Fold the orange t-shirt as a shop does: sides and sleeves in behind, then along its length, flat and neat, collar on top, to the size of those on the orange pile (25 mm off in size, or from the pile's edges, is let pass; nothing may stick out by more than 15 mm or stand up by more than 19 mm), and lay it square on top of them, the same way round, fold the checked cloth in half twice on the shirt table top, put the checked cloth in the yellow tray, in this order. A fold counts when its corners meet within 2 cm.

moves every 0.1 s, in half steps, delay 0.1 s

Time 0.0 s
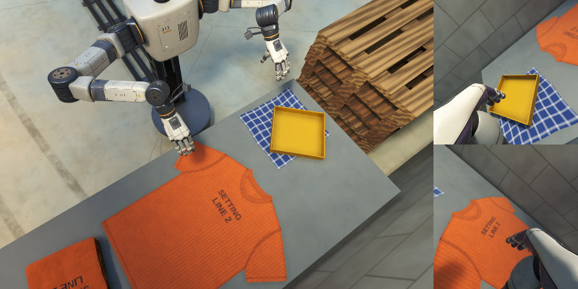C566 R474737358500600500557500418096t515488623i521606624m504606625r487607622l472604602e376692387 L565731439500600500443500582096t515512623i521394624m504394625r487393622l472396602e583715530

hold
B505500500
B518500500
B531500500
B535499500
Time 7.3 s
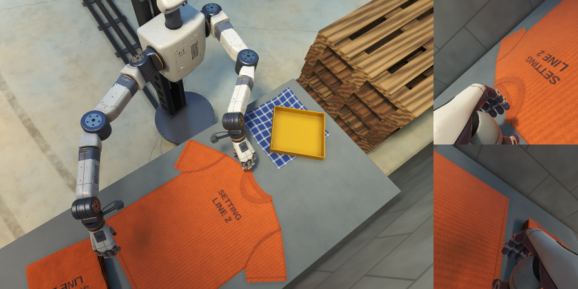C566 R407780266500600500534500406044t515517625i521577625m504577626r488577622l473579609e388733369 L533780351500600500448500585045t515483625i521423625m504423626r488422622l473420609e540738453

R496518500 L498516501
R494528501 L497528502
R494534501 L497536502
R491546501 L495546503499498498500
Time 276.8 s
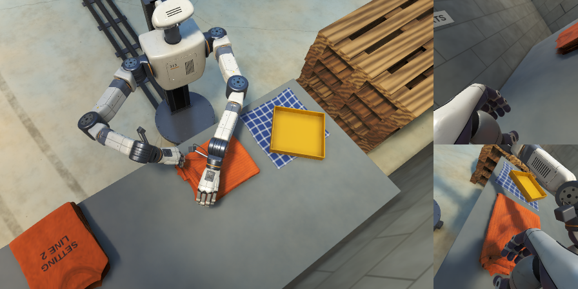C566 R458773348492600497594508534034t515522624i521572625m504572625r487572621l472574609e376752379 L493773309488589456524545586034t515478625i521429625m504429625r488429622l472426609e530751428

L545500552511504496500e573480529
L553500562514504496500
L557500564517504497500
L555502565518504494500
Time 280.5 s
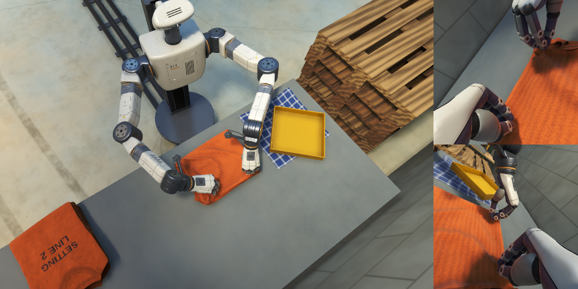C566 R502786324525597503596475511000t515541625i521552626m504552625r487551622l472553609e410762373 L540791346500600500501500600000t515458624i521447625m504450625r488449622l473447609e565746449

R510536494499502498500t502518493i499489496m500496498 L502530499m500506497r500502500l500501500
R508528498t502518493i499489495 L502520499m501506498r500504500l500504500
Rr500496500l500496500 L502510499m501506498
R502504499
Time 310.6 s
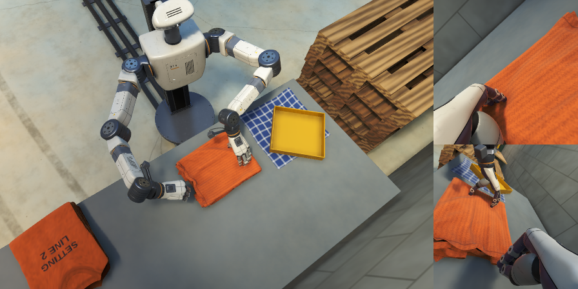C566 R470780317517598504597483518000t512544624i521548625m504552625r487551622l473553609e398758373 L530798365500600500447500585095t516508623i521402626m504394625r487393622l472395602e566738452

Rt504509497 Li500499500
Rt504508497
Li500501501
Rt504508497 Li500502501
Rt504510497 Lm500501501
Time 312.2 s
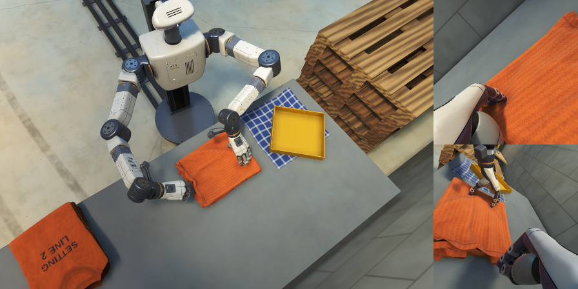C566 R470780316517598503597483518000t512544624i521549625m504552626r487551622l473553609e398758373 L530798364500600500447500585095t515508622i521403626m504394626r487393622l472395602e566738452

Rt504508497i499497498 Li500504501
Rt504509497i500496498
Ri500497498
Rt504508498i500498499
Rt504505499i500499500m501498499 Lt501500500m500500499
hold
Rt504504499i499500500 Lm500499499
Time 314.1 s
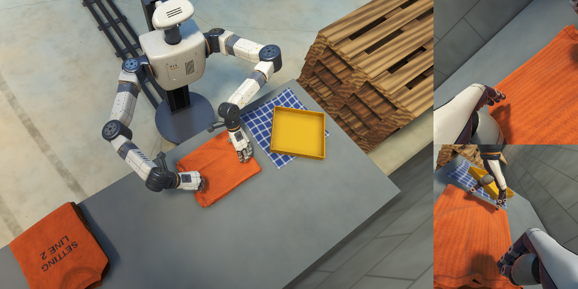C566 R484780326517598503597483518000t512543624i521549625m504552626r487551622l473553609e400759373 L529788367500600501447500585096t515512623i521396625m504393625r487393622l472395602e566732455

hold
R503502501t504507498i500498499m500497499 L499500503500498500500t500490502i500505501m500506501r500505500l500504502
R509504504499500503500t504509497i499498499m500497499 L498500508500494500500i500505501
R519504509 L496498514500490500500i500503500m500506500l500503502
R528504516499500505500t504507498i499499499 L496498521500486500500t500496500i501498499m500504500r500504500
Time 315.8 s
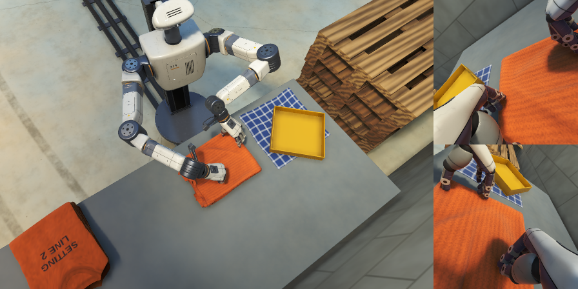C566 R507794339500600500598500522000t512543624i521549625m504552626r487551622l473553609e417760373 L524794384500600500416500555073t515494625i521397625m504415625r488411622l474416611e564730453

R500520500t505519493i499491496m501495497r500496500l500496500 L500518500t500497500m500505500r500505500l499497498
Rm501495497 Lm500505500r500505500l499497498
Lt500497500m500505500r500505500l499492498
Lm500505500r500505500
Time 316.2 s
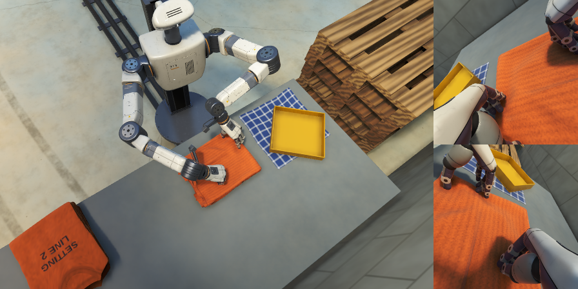C566 R507797339500600500598500522000t512546624i521549625m504553626r487548622l473550609e416762373 L524797384500600500416500555069t515492625i521397625m504420625r488417622l473418611e564732452

Lt500497500m500505500r500505500
Lt500497500m500505500r500505500
R500502500 L500504500t499496500m500506500r500505500
R500504500 Lm500506500r500505500
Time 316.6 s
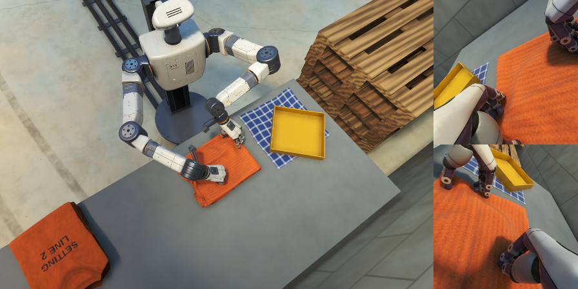C566 R507797339500600499598500522000t512546624i521549625m504553626r487547622l473549609e416762373 L524797384500600500416500555065t516491625i521397625m504425626r488423622l472410609e564732452

Lm500506500r500505500
R500504500 L500504500t500497500m500506500r500505500
R500504500 Lt500496500m500506500r500505500
R500506500 Lm500506500r500506500
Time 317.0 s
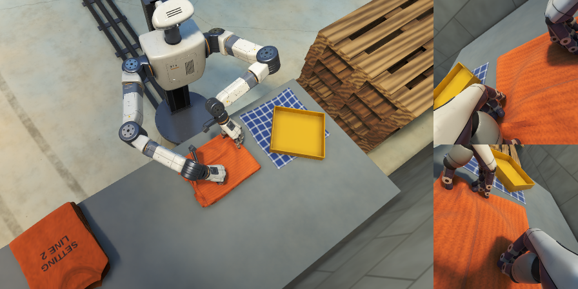C566 R507798339500600499598500522000t512546624i521549625m504553626r487547622l473549609e416762373 L524798384500600500416500555060t515489625i521397625m504430626r488429622l472410609e564732452

L500506500t500496500m500507499r500506500
Lt500496500m500507499r500506500
Lt500496500m500507499r500506500
Lm500506500r500506500
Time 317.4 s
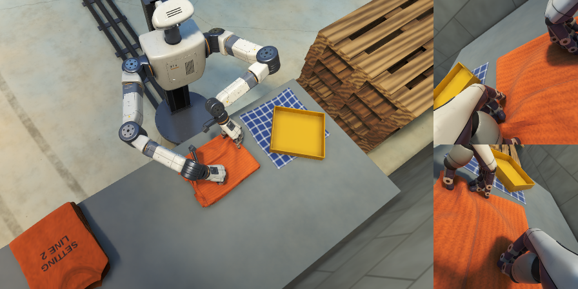C566 R507798339500600499598500522000t512546624i521549625m504553626r487547622l473549609e416762373 L524798384500600500416500555056t515487625i521397625m504436626r488436622l472410609e564732452

Lt500496500m500506500r500506500
Lt500496500m500506500r500506500
Lt500495500m500506500r500506500
L502504499t500495499m500507499r500506499
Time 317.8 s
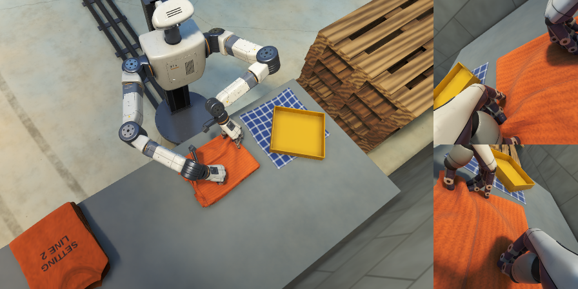C566 R507798339500600499598500522000t512546624i521549625m504553626r487547622l473549609e416762373 L524798384500600500416500555051t515486625i521397625m504442626r488443622l472410609e564732452

R497506499500504500500 L503504498500504500500t500494500m500507499r500506499
R496506500500508500500 L507506496500508500500m500507499r500506500
R494506501503512501500 L512504493500512500500t500495500m500506500r500505500
R493506504503514501500 L515504491500514500500t500494500
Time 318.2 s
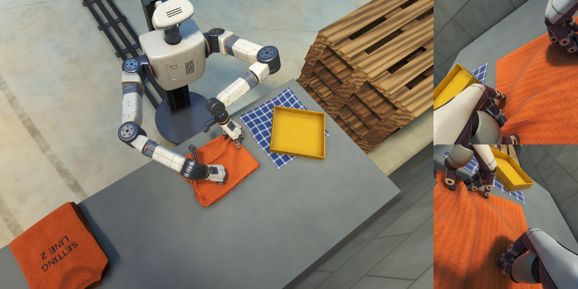C566 R507798339500600499598500519000t512546624i521549625m504553626r487547622l473549609e415762373 L525798384500600500418500557045t515482625i521397625m504448626r488450622l472410609e565732453

R490506503501518502500 L520506486500518500500t499493499m500503499
R489506504500522500500 L521506485500522500500t499493499
R487506505500524500500 L523506484500524500500t500493500
R487508505501524502500 L523506484500524500500t500493500
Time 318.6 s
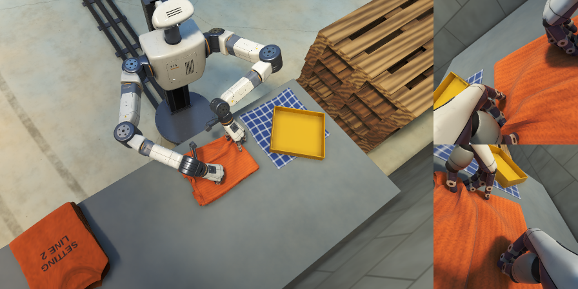C566 R505798340500600500600500507000t512546624i521549625m504553626r487547622l473549609e410762373 L528798381500600500425500567040t515480625i521397625m504453625r488453622l472410609e568733456

R488506507501524502500 L525504483500524500500t500498500r499497500
R490506506501524502500 L525506483500524500500t500490498i500504501m500502499r500477500
R489506504503522501500 L525506483500524500500t501484496i500508502m500504498r500478500
R489506504503522501500 L522506482500522500500t501479495i500509503m500505498
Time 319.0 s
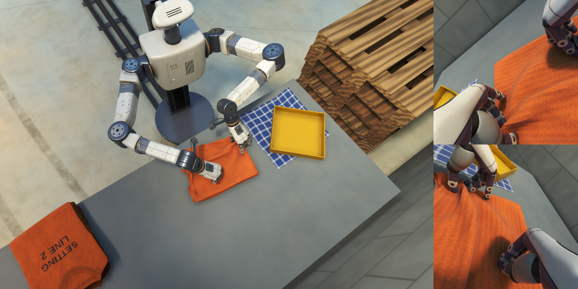C566 R503798341500600500600500491000t512546624i521549625m504553626r487547622l473549609e404762373 L532798378500600500437500578038t515478625i521398625m504453625r487449622l472410609e572735460

R489508504500520500500 L521504485500520500500
R491506505500516500500 L518504487500516500500
R493506504501512502500 L514506492500512500500i500502500r500501500
R496508500501510502500 L510506494500508500500t500489497r500502500
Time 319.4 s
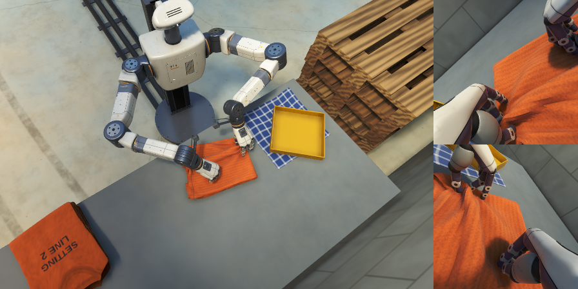C566 R501798343501600500597499478000t512546624i521549625m504553626r487547622l473549609e400761373 L535798376500600500449500586023t516468623i521407628m504453625r488431622l472410609e574737462

L507506496
hold
Li500501500
Lt500489496
hold
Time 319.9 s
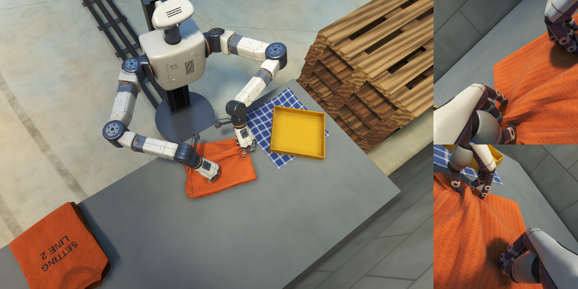C566 R500798343500600500596499473000t512546624i521549625m504553626r487547622l473549609e399760373 L537798375500600500452500588021t516467623i521409627m504453625r488433622l472410609e575738463

Li500501500m501504498
L501506502t499499499i500503499m500493501r500495500l500501500
L500506504t499514502i500505499m500474502r500488501l500502500
L499504505t499524501i500505498m500463500r500484500
L497504506t499526501i500504498m500465500l500501500
L495506508t499523500m501474499r500492499
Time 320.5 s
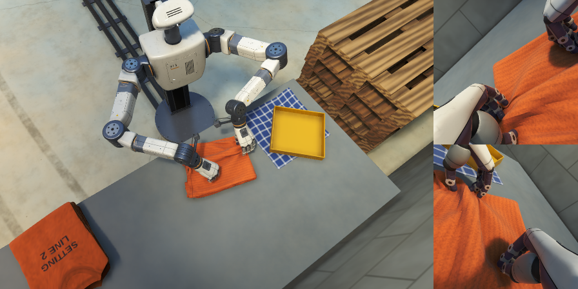C566 R500798343500600500596499473000t512546624i521549625m504553626r487547622l473549609e399760373 L536798376500600500452500588044t516480624i521413626m504429625r488420622l472412609e575738463

L496506509t499516499i500503499m501483498
R497506499 L496504509t499512499m501488499
L496504509m501491499r500499500
L497504506t499501501i500504501m500497501r500504500l500504500
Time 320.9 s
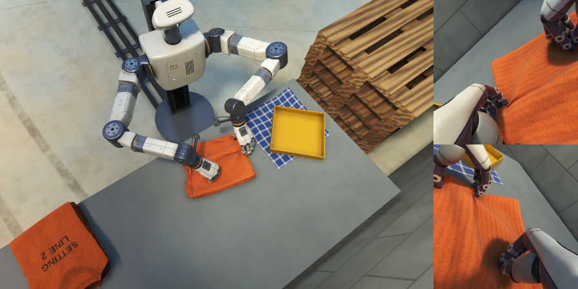C566 R500798343500600500596500473000t512546624i521549625m504553626r487547622l473549609e399760373 L535798378500600500452500588071t515497624i521414625m505408624r488415621l472412609e576738464

L497504506t500488501i499507501m499505502
Lt500480500i499509500m499508501
Lt500480499i499510500m500508501l500501500
Lt500483498i500509499m500507500r500503500l500503500
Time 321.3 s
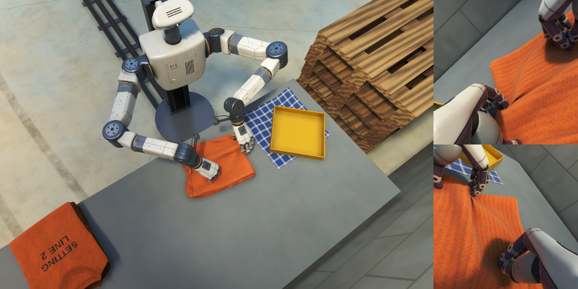C566 R500798343500600500596500473000t512546624i521549625m504553626r487547622l473549609e399760373 L534798379500600500452500588055t516487624i521420625m504413625r488418621l472416609e576738464

Lt500491499i500508500m500507500r500506500l500507500
Lt500497500m500506500r500508500l500508500
Lm500505500r500508500l500507500
Lt500501500r500506500l500506500
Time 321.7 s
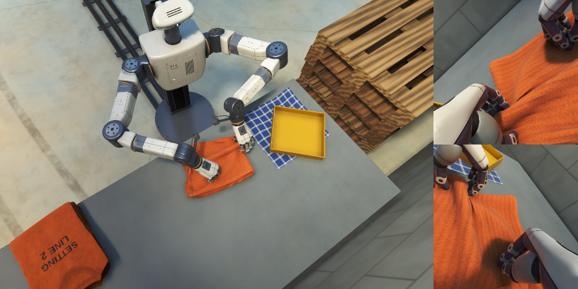C566 R500798343500600500596500473000t512546624i521549625m504553626r487547622l473549609e399760373 L534798379500600500452500588039t516478624i521426625m504421625r488425621l472424609e576738464

Li500503500m500503500r500505500
Ll500503500
Lt500501500
Lr500502500l500502500
Lt499503501i500499500m500499500r500498501l500499500
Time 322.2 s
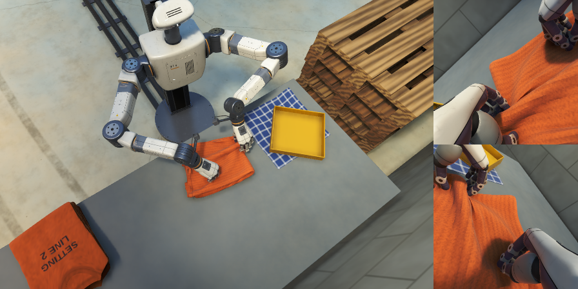C566 R500798343500600500596500473000t512546624i521549625m504553626r487547622l473549609e399760373 L535798379500600500452500588038t516479624i521428626m504424625r488431621l472429609e576738464

L501500502t499512502i500489501m500490501r500487502l500491501
L501498502t499523502i500478501m500480501r500480501l498475498
L503496501t500524500i500476499m500479500r500476500l499474496
L502492499t500521498i500480498r500481498l501482495
L501486497t500515497i500490498r500488498l502493497
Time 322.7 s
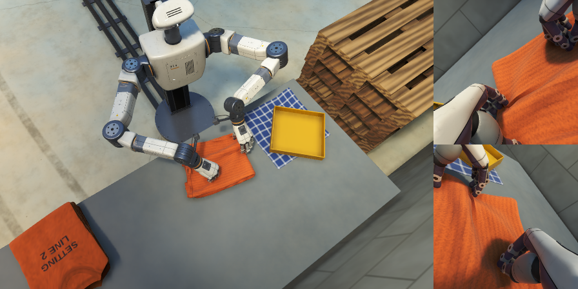C566 R500798343500600500596500473000t512547624i521549625m504553626r487547622l473549609e399760373 L535797379500600500452500588075t515497626i521408627m504407626r488412623l470408608e576737465

L501476502i500498500m500497500
L501462509t500501500m500499500r500498500
L504450519t500496501m500501500r500503500l500502501
L505444527t500490503i500503501m500502500r500506500l500504502e506468529
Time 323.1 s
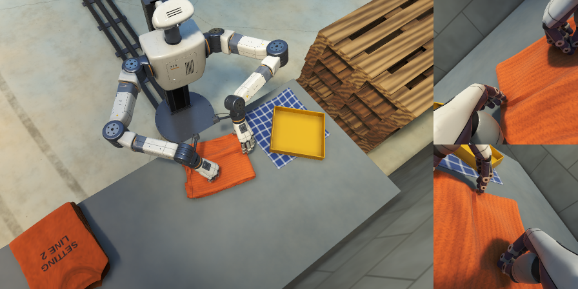C566 R500798343500600500596500473000t512547624i521549625m504553626r487547622l473549609e399760373 L535793380500600500452500588096t515511623i521399625m504401625r487400621l472401605e576735466

L507446531t500496501i500501500m501500500r500499500l500499500
L506454534t500496501i500502500m500501500r500503500l500502501
L505470525t500502499i500498499m500499500r500496500l500497499
L503486512t500498500i500501500m500501500
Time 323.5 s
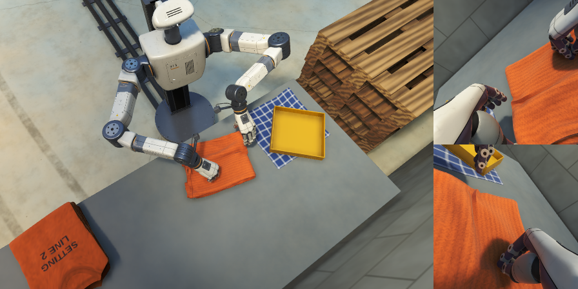C566 R500798343500600500596500473000t512547624i521549625m504553626r487547622l473549609e399760373 L536782386500600500452500588088t515504625i521402626m504402625r487402622l472403606e578730472

Lt500502499i500499500m500499500
hold
hold
R499498498 L501500502t500495500i500504500m500505500r500505500l500505502
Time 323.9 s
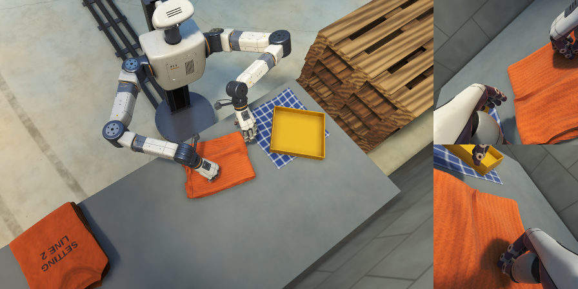C566 R500798343500600500596500473000t512547624i521549625m504553626r487547622l473549609e399760373 L536780388500600500452500588089t515505625i521401626m504401625r487401621l472402606e578729474

R499490498 L504498507m500505500
R499476498 L506494510i500504500m500505500r500505500l500505502
R503462501 L509492515t500496500i500504500m500505500r500505500l500506501
R513452502 L510490522500502500500t500496500m500505500r500505500
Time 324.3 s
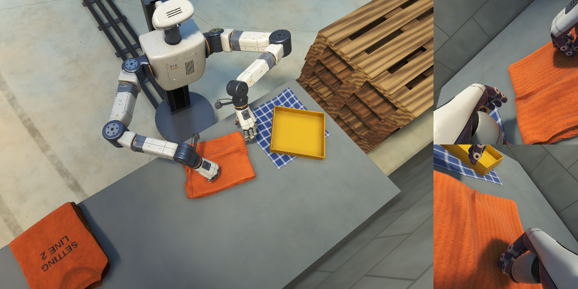C566 R500796343500600500596500473000t512547624i521549625m504554626r487547622l473549609e399759373 L537780389500600500452500588080t515500625i521405626m504406625r488405621l473410609e579729475

R527454503500498500500 L512488528500504500500t500496500i500504500m500505500r500505500l499503500
R544466504500496500500 L509490527500506500500t500496500i500503500m500505500r500505500l499499499
R554482505500494500500 L506492526500506500500t500496500i500503500m500505500r500505500l499497498
R560496507t504508497i499496498m500495498r500504500l500504500 L504494523500506500500t500496500i500504500m500505500r500505500l499497498
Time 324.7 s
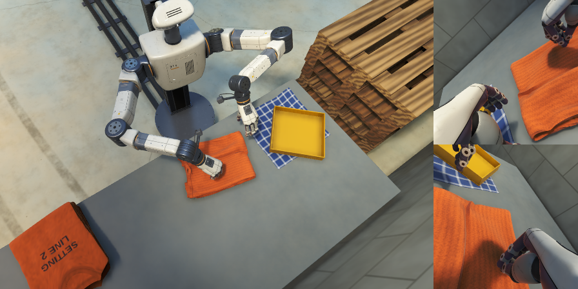C566 R505787343500600500597500475000t512547624i521549625m504554626r487547622l473549609e405756373 L539777394500600500454500589070t515496625i521410626m504412625r488411621l473417611e581730481

R561500506500496500500e562490503 L503494521500508500500t500496500m500505500r500505500l499494498
R563500505500496500500i499495498e560490507 L503494521500508500500t500496500i500504500m500505500r500505500l499492498
R561500506500494500500t505510496 L503494521500508500500t500496500i500504500m500505500r500505500
R562502507t505511496i500493498m501494498 L502494522500506500500t500496500i500504500m500505500r500505500
